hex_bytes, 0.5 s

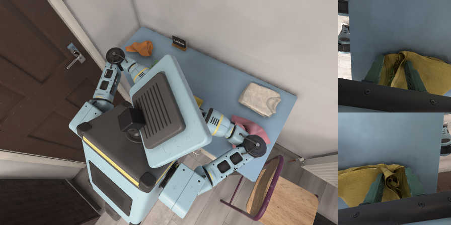R 3 904 334, -9 97 21, -61 12 -79, 42. L -89 903 400, 13 99 6, 58 -12 81, 42. Base. Camera 1746, -10 92 38, 99 10 0

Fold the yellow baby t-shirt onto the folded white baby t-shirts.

8108148308D27E48019DC7FA7F482875C7FB80C9E0800800800
